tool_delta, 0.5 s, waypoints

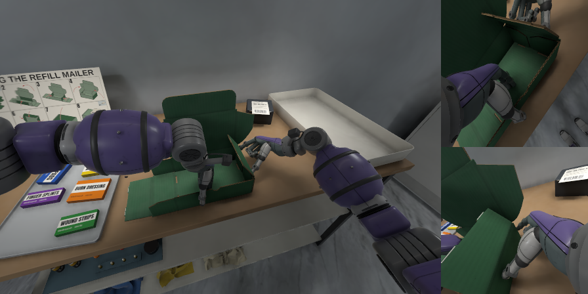R 79 425 411, -75 60 -27, -26 10 96, 70, tips 10 -12 122, 16 103 124, 6 43 75, -10 40 66. L -44 443 294, -3 93 -35, -13 -35 -93, 68, tips 15 -5 124, 21 -87 126, 4 -89 125, -12 -89 121. Base. Head -4 42. Camera 474, 0 67 74, 100 0 0

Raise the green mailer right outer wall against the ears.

R503484490468496501498t512503501i500503500m500501500r500500500 L498498512496499500510t500499501i503477495m501500500r500500500 B500500500
